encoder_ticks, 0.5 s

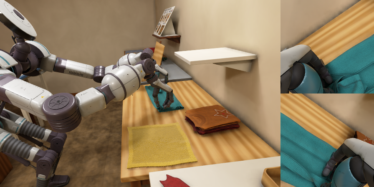R joints 108 34 -67 81 53 -79 44, 926 -153 39, -13 0 -99, 99 0 -13, 18, tips 22 39 153, 30 77 154, 6 77 154. L joints 96 18 -37 69 32 -87 25, 979 153 36, -13 -1 -99, -99 0 13, 13, tips 21 -41 153, 30 -74 155, 6 -74 155. Torso joints 289. Base. Camera 763 -1008 493, 5 92 -40, 99 -8 -7
3281,2430,1283,2974,2652,1153,2545,18,22,39,153,30,77,154,6,77,154,3145,2258,1630,2838,2412,1059,2333,13,21,-41,153,30,-74,155,6,-74,155,289,0,0,2048

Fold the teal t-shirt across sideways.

3270,2442,1284,2999,2609,1187,2566,37,21,29,153,30,87,155,6,87,154,3131,2266,1630,2864,2390,1095,2343,38,21,-27,153,30,-89,155,6,-89,155,289,0,0,2048
